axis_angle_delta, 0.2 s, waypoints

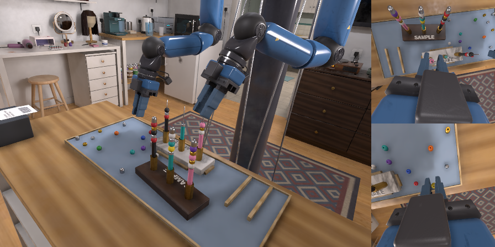R 427 -222 71, 29 -2 -96, -6 -100 0, 14. L 453 64 182, 48 -16 -86, -32 -95 0, 22. Base. Camera 892 354 404, -71 -55 -45, -64 77 7

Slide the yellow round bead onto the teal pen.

right position: 0.0 0.5 5.0; rotation: -0.12 0.99 -0.04 0.1; gripper: 1.1
left position: -1.1 1.4 1.1
base: 0.0 0.0 0.0
